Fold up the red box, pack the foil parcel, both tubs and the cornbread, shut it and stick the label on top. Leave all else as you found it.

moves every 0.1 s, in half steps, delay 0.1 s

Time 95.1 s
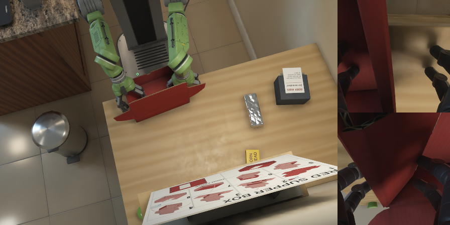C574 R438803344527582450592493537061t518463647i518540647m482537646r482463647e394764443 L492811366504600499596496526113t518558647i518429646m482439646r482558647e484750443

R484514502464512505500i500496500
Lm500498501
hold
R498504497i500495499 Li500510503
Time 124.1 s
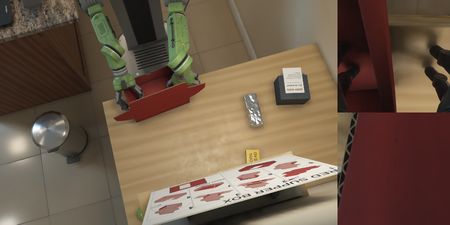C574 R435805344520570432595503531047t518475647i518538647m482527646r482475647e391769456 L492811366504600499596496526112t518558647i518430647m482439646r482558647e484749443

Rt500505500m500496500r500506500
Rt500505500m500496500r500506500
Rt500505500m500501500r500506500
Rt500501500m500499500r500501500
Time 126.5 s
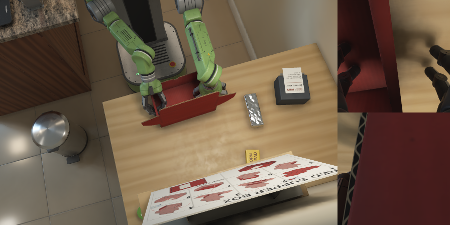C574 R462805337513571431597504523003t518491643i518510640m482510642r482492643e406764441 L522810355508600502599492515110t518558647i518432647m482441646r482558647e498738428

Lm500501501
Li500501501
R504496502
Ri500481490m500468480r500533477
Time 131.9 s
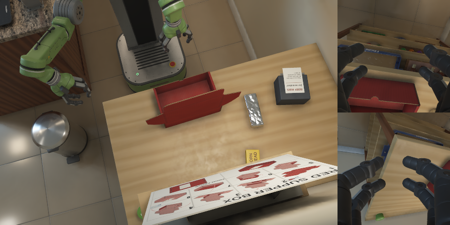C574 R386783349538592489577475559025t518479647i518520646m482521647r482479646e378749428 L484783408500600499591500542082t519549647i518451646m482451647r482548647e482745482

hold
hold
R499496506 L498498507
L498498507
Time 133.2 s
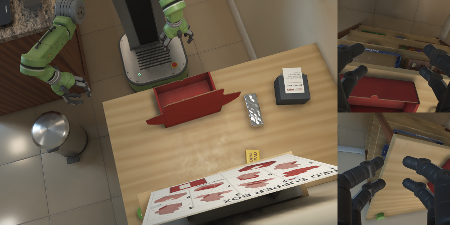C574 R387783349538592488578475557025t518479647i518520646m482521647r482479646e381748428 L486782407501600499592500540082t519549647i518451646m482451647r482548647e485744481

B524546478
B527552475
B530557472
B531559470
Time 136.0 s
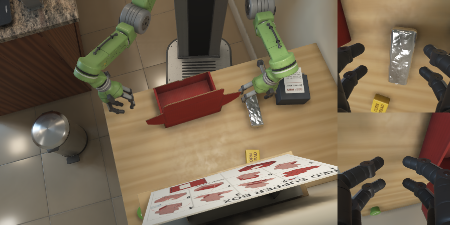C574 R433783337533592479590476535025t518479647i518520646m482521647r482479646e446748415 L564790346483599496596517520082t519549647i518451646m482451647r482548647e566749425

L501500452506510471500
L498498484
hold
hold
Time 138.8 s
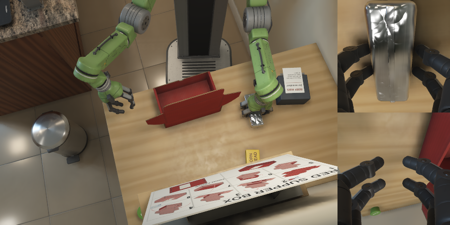C574 R432783337533592479590475535025t518479647i518520646m482521647r482479646e446748415 L566811338500600500599500512056t519535647i518463647m482464647r482535647e564756415

Lt500498499i500502499m500502499r500497499
Lt500496498i500509498m500508498r500492498
Lt500494498i500517497m500514497r500488497
L500490503t500492498m500515497r500486497
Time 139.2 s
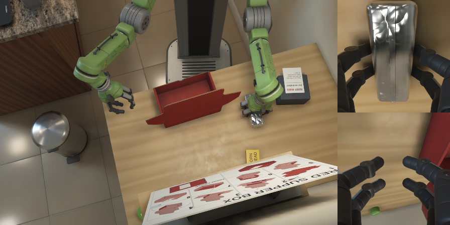C574 R432783337533592479590475535025t518479647i518520646m482521647r482479646e446748415 L567811338500600500599500512052t519532646i518465646m482466647r482533647e564757415

L501446502
L500400503i500512498
L496384511501506504500
L489396528503512510500
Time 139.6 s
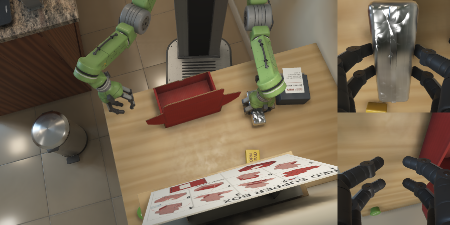C574 R432783337533592479590475535025t518479647i518520646m482521647r482479646e446748415 L566798338500600500599500512050t519532646i518466646m482467647r482533647e564753414

Re499502498 L478420554504522519500e504446529
L466448575506534525500
L456472591507544530500
L445486594508548531500
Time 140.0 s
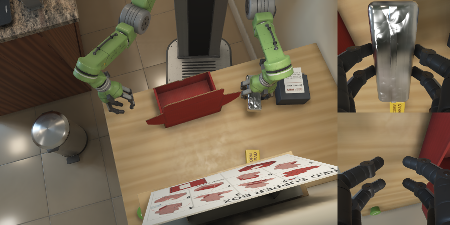C574 R432783337533592479590475535025t518479647i518520646m482521647r482479646e446748415 L560784350486599504599514493050t519532646i518466646m482467647r482533647e565743420

L431492574506550525500
L417494550503552518500
L403494518498552507500
L392494493493550500500
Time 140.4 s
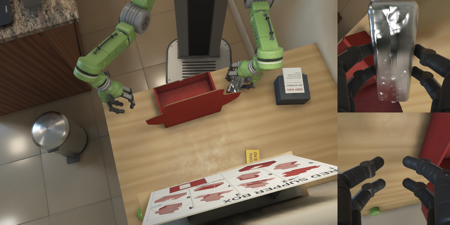C574 R432783337533592479590475535025t518479647i518520646m482521647r482479646e446748415 L545782363474596514587529460050t519532646i518466646m482467647r482533647e563740430

L384496475488548494500
L380496467486548491500
Re499502498 L377494462483548490500e441488444
L377492462483548490500e433476448
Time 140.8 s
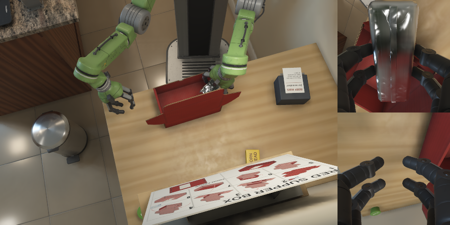C574 R432783337533592479590476535025t518479647i518520646m482521647r482479646e446748415 L521782357485598513568520430050t519532646i518466646m482467647r482533647e555741422

L378492461482548489500e427478450
L382496463482548489500
L395506466483542490500
L414522472485534494500
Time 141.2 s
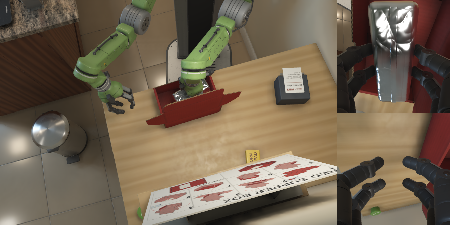C574 R432783337533592479590476535025t518479647i518520646m482521647r482479646e446749415 L496782349497600506541506409050t519532646i518466646m482467647r482533647e540737410

L448552484490520497500
L479578496494510499500
L498594501
L504594502
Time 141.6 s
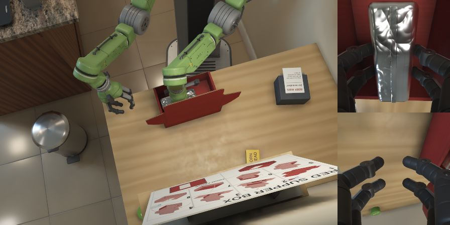C574 R432783337533592479590475535025t518479647i518520646m482521647r482479646e446749415 L486795346501600501529501404050t519532646i518466646m482467647r482533647e532740406

L506576501
L504552499
L503524500
hold
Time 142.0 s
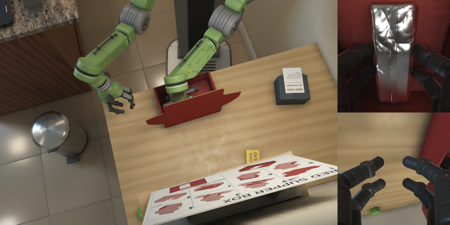C574 R432783337533592479590475535025t518479647i518520646m482521647r482479646e446749415 L486810345501600501529500404050t519532646i518466646m482467647r482533647e532747407

L504498502
L504498502498500501500
hold
hold
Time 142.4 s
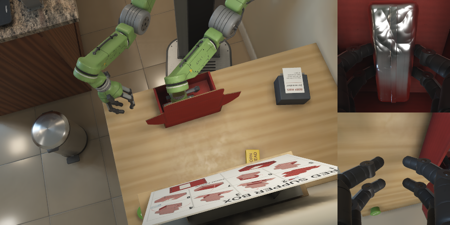C574 R432783337533592479590475535025t518479647i518520646m482521647r482479646e446749415 L486810345500600500529500404050t519532646i518466646m482467647r482533647e532748408

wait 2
L501498502t500496499i500506499m500506499r500493499
Lt500499500i500501500m500500501r500499500
Lt500501500i500499500m500499500r500501500
Lt500502500i500498500m500499500r500502500
Lt500502500i500498500m500498500r500502500
Lt500503500i500498500m500497500r500502500
Lt500507500i500494500m500493500r500506500
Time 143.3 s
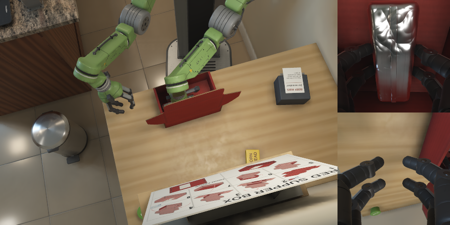C574 R432783337533592479590475535025t518479647i518520646m482521647r482479646e446749415 L486810345500600500529500404055t519535647i518464646m482465647r482536647e532748408

Lt500506500i500495500m500494500
Li500497500r500504500
Li500499500m500499500
L504496499490500497500
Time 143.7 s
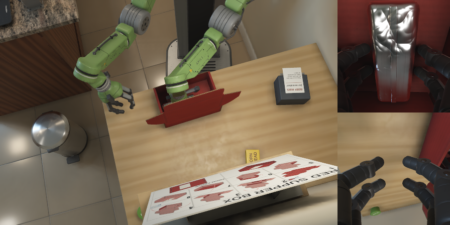C574 R432783337533592479590475535025t518479647i518520646m482521647r482479646e446749415 L486810345500600500529500404066t519541647i518459646m482459647r482541647e532748408

L505492494475500494500
L506488491462500489500
L504484489452500486500
L506484488448500484500
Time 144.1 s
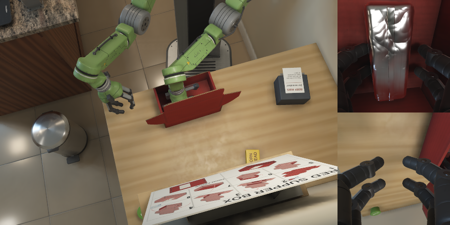C574 R432783337533592479590475535025t518479647i518520646m482521647r482479646e446749415 L487808343506598480528480406067t519541647i518458646m482459647r482541647e533751413

L506484488446500485500
L506486485446500485500
L508488484446500485500
L508490487458500487500
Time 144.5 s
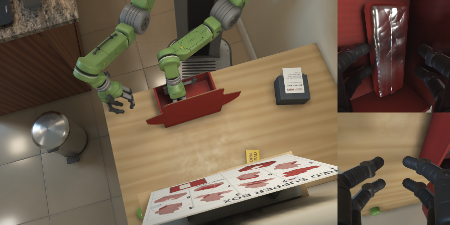C574 R432783337533592479590475535025t518479647i518520646m482521647r482479646e446749415 L488805339516583446524444421067t519541647i518458646m482459647r482541647e535758423

L505492494
L503496498493500498500
hold
Lm500501499
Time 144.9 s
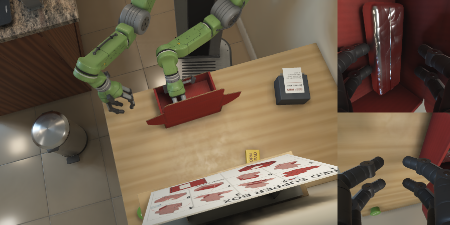C574 R432783337533592479590475535025t518479647i518520646m482521647r482479646e446749415 L489804337520573435521432430067t519541647i518458646m482459647r482541647e536760427

L500482510514500505500t500507500i500495500m500494499r500506500
L496450525537498512500t499511500i500491500m500490499r500509500
L490422537556498518500t500508500i500492500m500492500
L488414541563500518500t500503500i500496500
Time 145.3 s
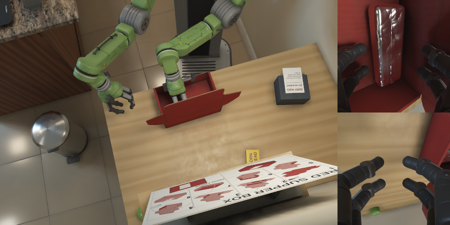C574 R432783337533592479590475535025t518479647i518520646m482521647r482479646e446749415 L488798340516584448525445420080t518549647i518453647m482453646r482546647e536758425

L506424538556496521500
L536442535540484523500
L574466532524470525500
L607488530508456524500
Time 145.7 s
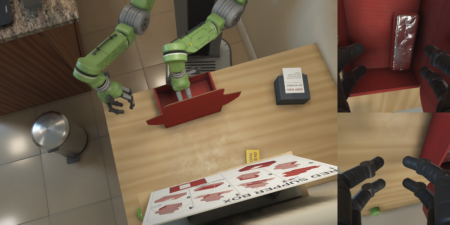C574 R432783337533592479590475535025t518479647i518520646m482521647r482479646e446749415 L491785349503598478537479410083t519550647i518451647m482450646r482549647e536747418

L626500531499448526500
L630504530494446525500
Re499498498 L629506528494446525500e572532576
L629506526495446524500
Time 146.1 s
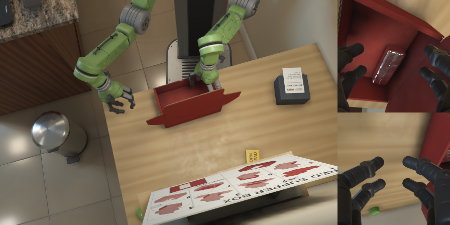C574 R433782337533592479590475535025t518479647i518520646m482521647r482479646e446749415 L515785354493597476570488429083t519550647i518451647m482450646r482549647e552752430

L624506519494446519500
L622506509492448513500
L617508492492452509500
L612506476491458502500
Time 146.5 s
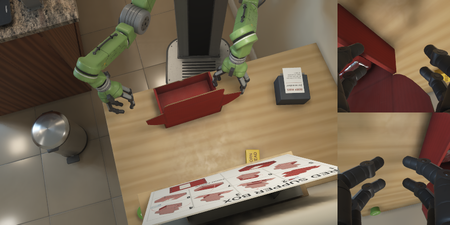C574 R432783337533592479590475535025t518479647i518520646m482521647r482479646e446749415 L541786357490594468592496460083t519550647i518451647m482450646r482549647e562756445

L605508456493460490500
L599508438492462483500
L594508425493464478500
L588506417493468478500
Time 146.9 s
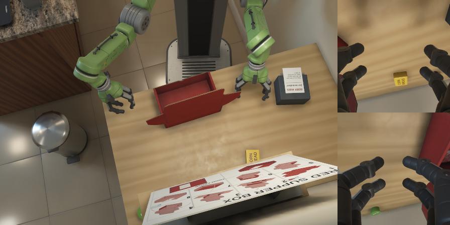C574 R432783337533592479590475535025t518479647i518520646m482521647r482479646e446749415 L563788347506593463599489487083t519550647i518451647m482450646r482549647e563757443

L580506410494468482500
L571506402493466490500
L560506393492466499500
L548506387489466508500
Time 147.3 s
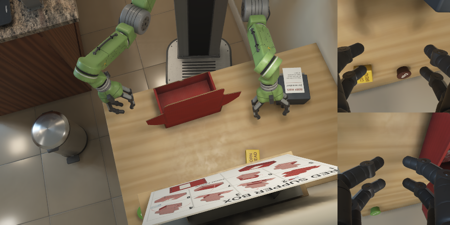C574 R432783337533592479590476535025t518479647i518520646m482521647r482479646e446749415 L579789327523590463597479511083t519550647i518451647m482450646r482549647e563757426

L541506382488464514500
L537504380488464517500
L536504378489466518500
L536504378489466518500
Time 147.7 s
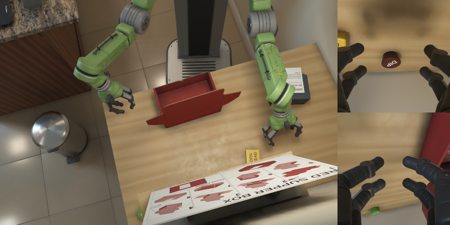C574 R432783337533592479590476535025t518479647i518520646m482521647r482479646e446749415 L588791302524590463593490536083t519550647i518451647m482450646r482549647e566750404

L528500407491474514500
L514496455493486508500
hold
L498496504
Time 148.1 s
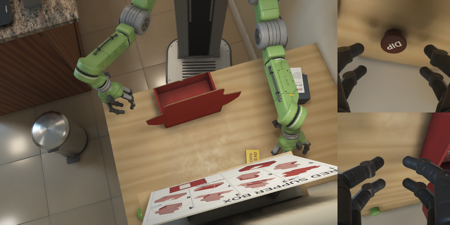C574 R433783337533592479590476535025t518479647i518520646m482521647r482479646e446749415 L593792286522590463586500551083t519550647i518451647m482450646r482549647e570739387

hold
L504518492t500495500i500505500m500505500r500496500
L516556475
L522572469m500505500r500496500
